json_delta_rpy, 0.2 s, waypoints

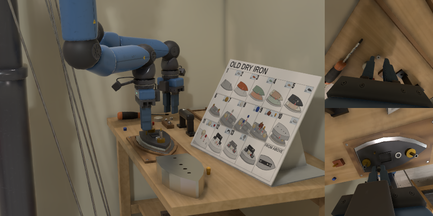R 293 14 865, 0 0 -100, -5 -100 0, 12. L 458 304 841, 0 0 -100, 54 -84 0, 27. Base. Camera -77 -1615 1296, 25 94 -22, 97 -26 -3

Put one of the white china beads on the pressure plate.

{"right": {"position": {"x": 0.1, "y": 0.1, "z": -8.1}, "rotation": {"roll": -0.1, "pitch": 0.1, "yaw": 0.1}, "grip": 0.00}, "base": {"forward": 0.2, "left": 0.2, "turn_left": 0.0}}
